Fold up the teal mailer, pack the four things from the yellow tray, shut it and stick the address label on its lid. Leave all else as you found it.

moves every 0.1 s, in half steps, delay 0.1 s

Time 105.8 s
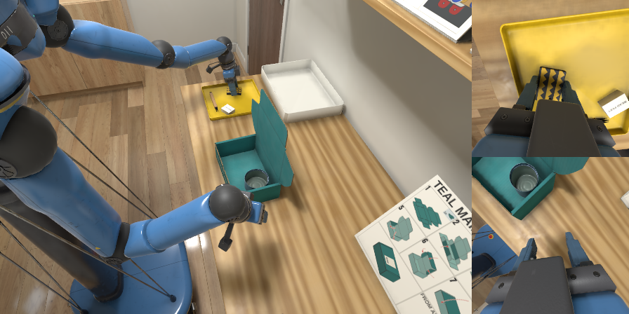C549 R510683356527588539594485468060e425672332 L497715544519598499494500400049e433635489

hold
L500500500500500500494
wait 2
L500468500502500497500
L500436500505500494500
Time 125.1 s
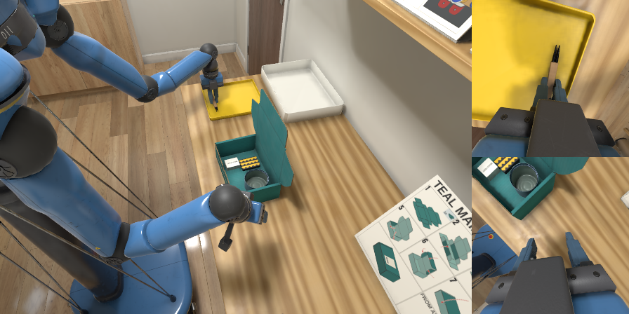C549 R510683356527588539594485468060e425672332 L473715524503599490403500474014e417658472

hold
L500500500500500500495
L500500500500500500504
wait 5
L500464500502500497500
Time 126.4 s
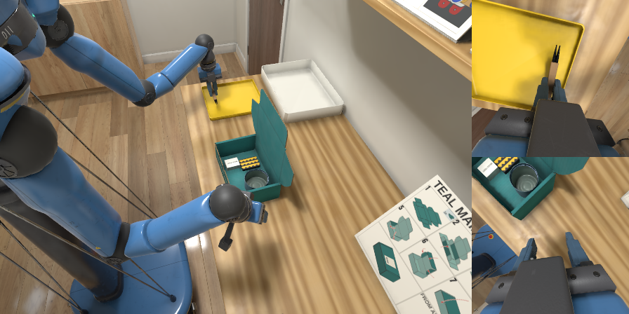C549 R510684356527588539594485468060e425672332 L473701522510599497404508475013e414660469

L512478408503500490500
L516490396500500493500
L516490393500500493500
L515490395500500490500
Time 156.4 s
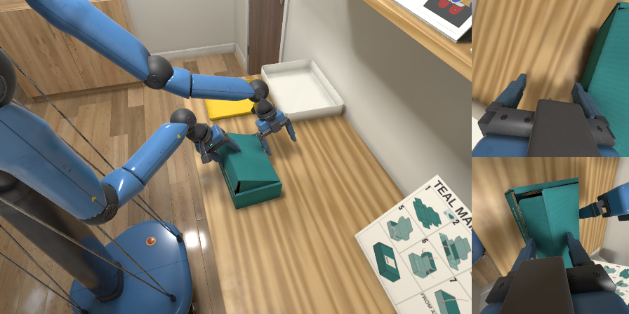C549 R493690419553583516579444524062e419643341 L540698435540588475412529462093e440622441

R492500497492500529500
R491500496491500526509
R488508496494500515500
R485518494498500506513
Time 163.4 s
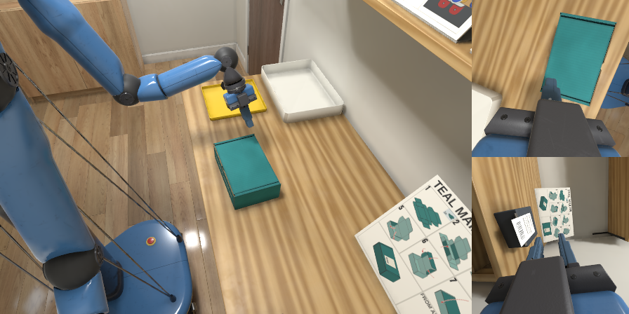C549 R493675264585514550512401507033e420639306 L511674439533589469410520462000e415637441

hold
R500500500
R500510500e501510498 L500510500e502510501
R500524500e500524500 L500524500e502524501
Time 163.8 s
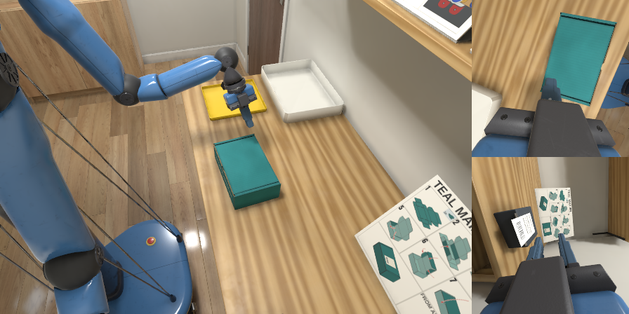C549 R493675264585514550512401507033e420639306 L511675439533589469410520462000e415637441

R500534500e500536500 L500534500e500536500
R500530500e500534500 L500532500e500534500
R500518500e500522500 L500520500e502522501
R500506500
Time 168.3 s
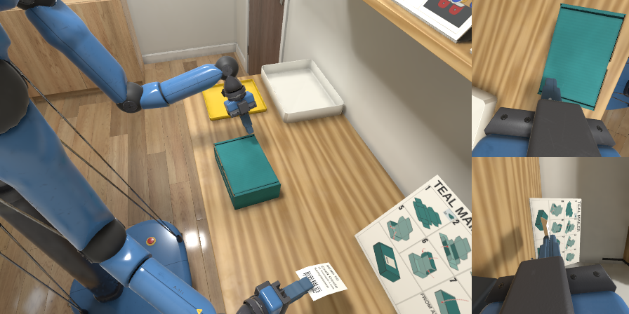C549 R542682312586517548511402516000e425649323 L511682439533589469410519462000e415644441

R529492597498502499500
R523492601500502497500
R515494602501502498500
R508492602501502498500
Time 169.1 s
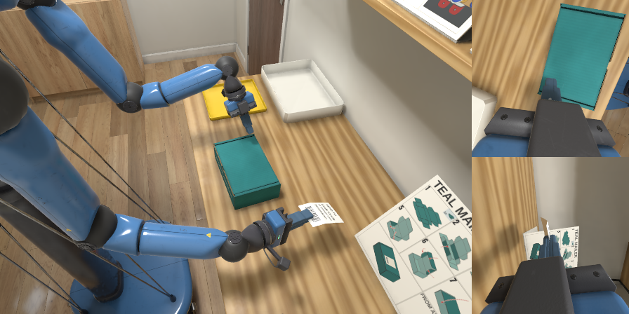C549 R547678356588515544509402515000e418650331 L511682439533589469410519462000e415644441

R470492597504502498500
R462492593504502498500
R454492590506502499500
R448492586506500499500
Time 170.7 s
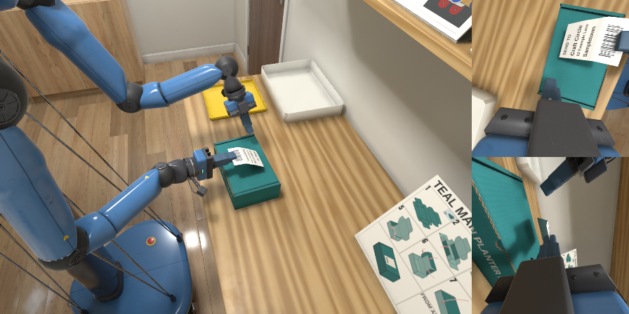C549 R497679409591510540509401504000e406650319 L511682439533589469410520462000e415644441

hold
hold
R500528500497500508500
R502556501495500514500 L501500496499500502500
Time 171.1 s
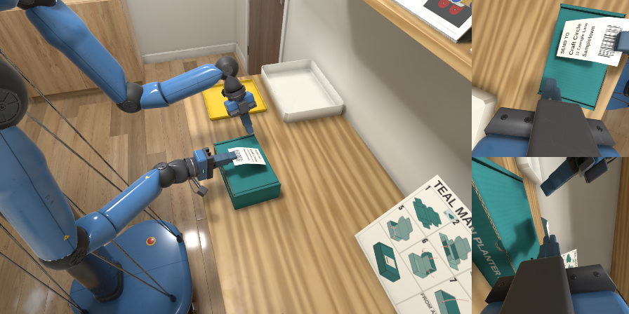C549 R497680409591511540510401505000e406650319 L511682439533589469410519462000e415644441

R503550500 L510504465497502508500
R500532500 L521510434496506512500
R500526500499500502500 L525512422497508515500
R501522498 L525512422497506515500
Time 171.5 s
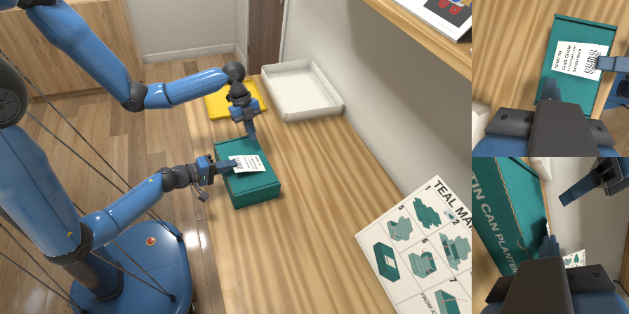C549 R498690409590517540515401507000e407650321 L514683429526590466408513464000e419643440

R501514498 L522518432496506512500
L517526446496504509500
L511538461497504508500
L507546473
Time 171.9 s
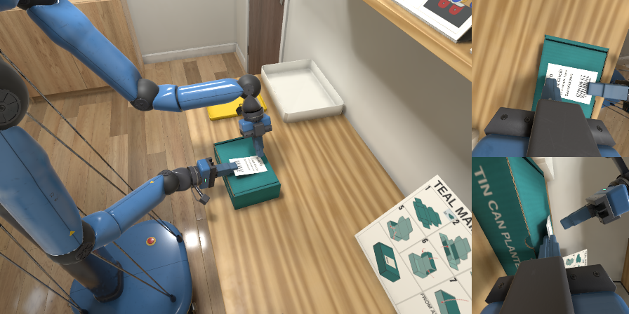C549 R498693409590517540516402507000e408650323 L519689415516591463405503467000e429638436

L502534487
L501518496500500500500
L500512500
L502508501
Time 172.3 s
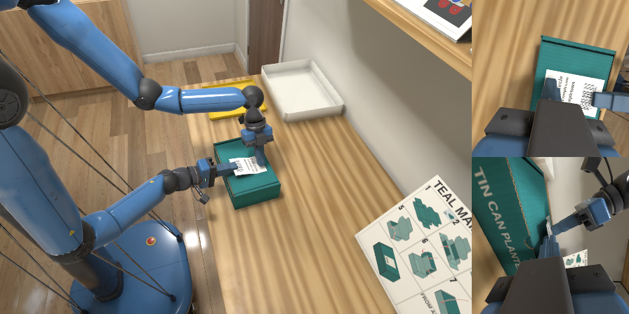C549 R498693409590518540516402507000e408650323 L519695412514591462405502468000e431637435

hold
R497500500
hold
hold
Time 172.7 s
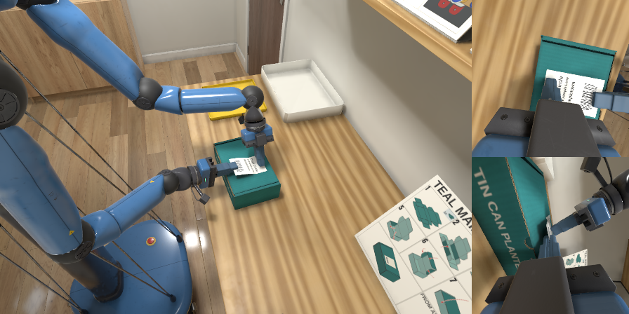C549 R498693409590518540516402507000e408650323 L519695412514591462405502468000e431636435

R498496499500500500515
R498494499
hold
R494494498
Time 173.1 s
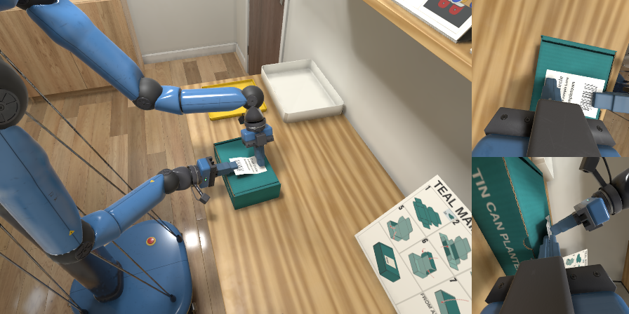C549 R498692409590518540516402507001e408650323 L519695412514591462405501468000e431636435

R480492490 L500508500
R467492484
R464490481
R468490479500500500540 L500506500
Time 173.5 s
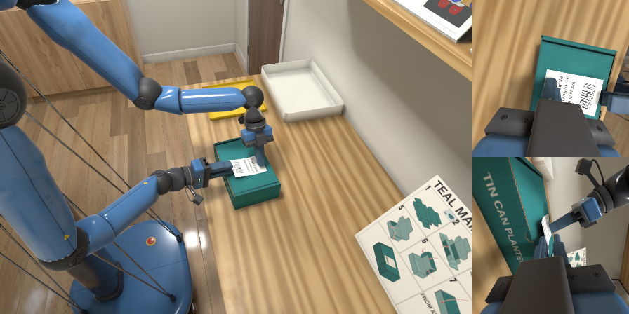C549 R494691407590518540516402507015e406650319 L519695412515591462405502468000e431636435

R479488468500506500540 L499496502
R490484453500514500540 L497484500
R503482438500522500540 L484476495
R514478426500526497536 L464480489
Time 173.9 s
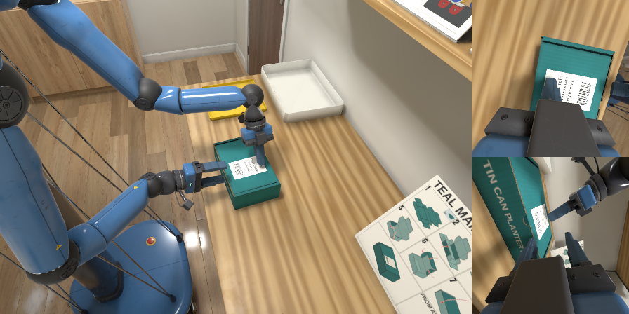C549 R489687398593518533517402506065e404648311 L519693412514591462405502468000e431637435

R519476422501528498500 L452494485
R517478428500526500500 L453506486
R510488455500516500500 L468514489
L486518495
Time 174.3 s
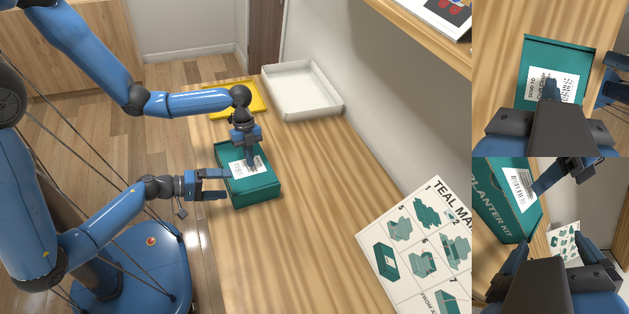C549 R492683382597518515517402503094e400646307 L509693409515591462405502468000e422642434

R501500498500502500500 L498516499
L500514500
L500510500
R499500502
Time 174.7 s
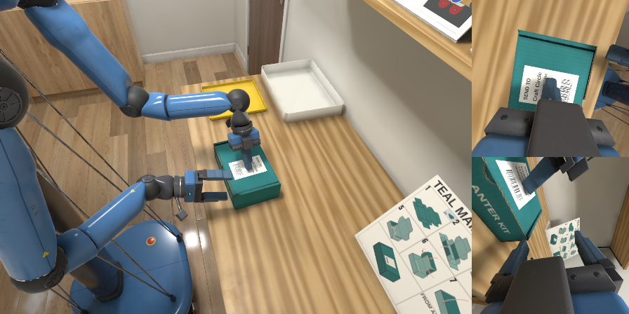C549 R493683381597518514518402502094e399646307 L509696409514591462405502468000e420643434

L499496502
L496484499
L484480495
L467486488
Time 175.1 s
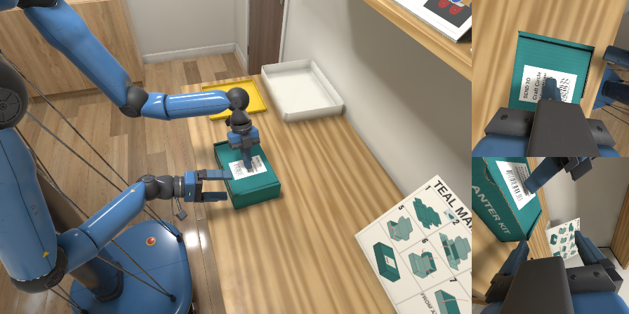C549 R493683381597518514517402502094e400646307 L508694409515591462405502468000e420643434

L458496487
L461504489
L476510492
L491514496
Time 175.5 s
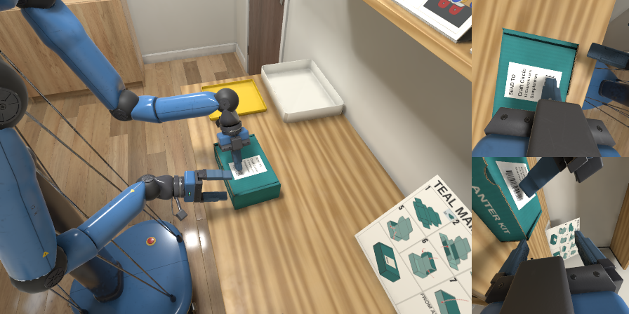C549 R493683381597517514517402502094e400646307 L500693406515591462405502468000e412646433

L498514499
L502512501
L500510500
hold
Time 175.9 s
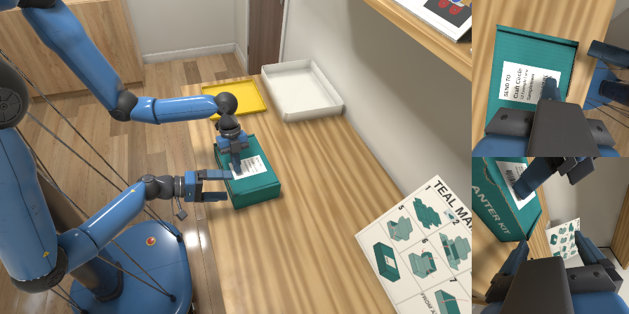C549 R493683382597518514517402502094e400646307 L499696406514591462405502468000e411646433

L500494500
L500482500
hold
L500494500
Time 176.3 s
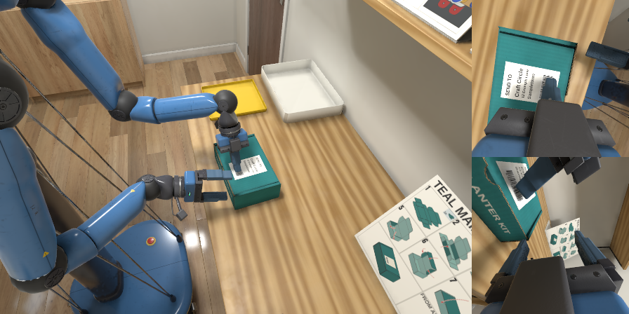C549 R493683381597518514517402502094e400646307 L499694406514591462405502468000e411646433

hold
hold
R497476470 L497470525503496490540
R494454444 L496442554506492482540
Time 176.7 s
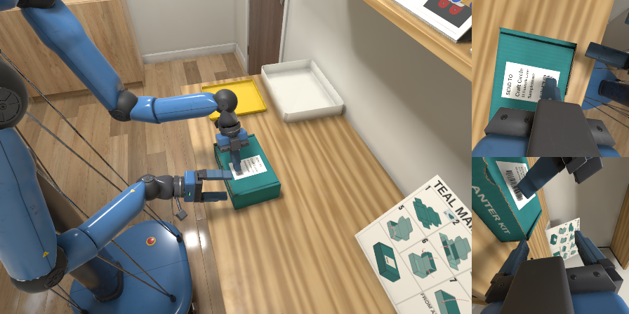C549 R493682381597518514517402502094e400646307 L499693407515591462405503468000e411646433

R491446434 L488436571507490480540
R491446434 L483442582505490479540
R492446435 L482446590505490479540
R493450441 L484448594507490480540
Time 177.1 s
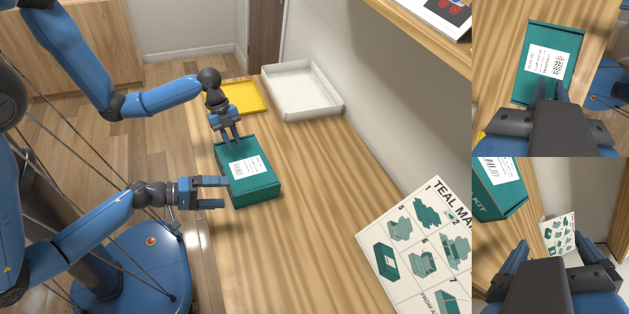C549 R491671366597518514518402502094e388641298 L496679423532589468410519462029e402649436

R496470465 L482450593508490481540
L483456584507492483540
R501500498 L490472555504496488529
L496490522
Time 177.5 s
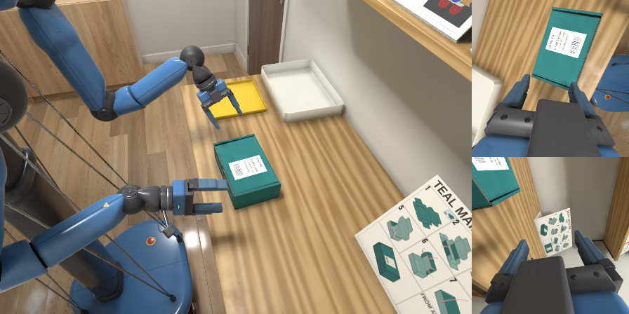C549 R490665360597518514518402502094e378636297 L492669442546585475416533457087e394650438

hold
hold
hold
hold
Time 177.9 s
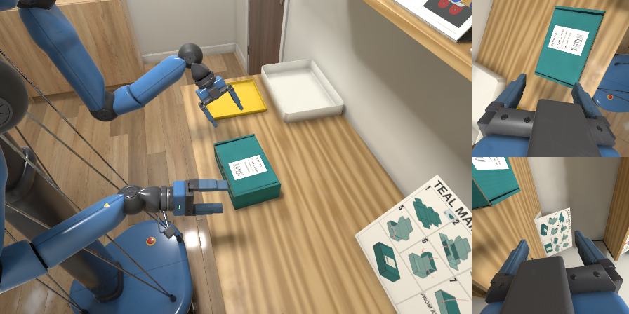C549 R491665360597518514517402502094e378637297 L492668443547585475416534457094e394650438

hold
hold
hold
hold
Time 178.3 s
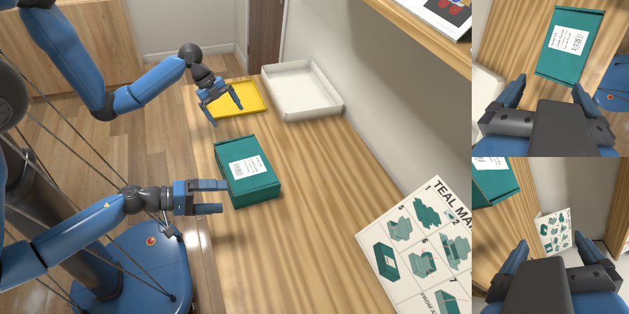C549 R491665360597518514517402502094e378637297 L492668443547585475416534457094e394650438

hold
hold
hold
hold
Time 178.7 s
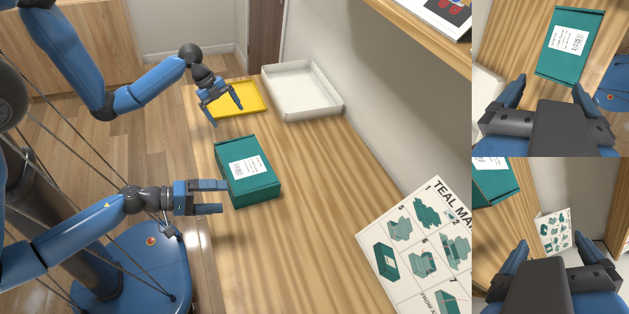C549 R491665360597518514517402502094e378637297 L492668443547585475416534457094e394650438

done
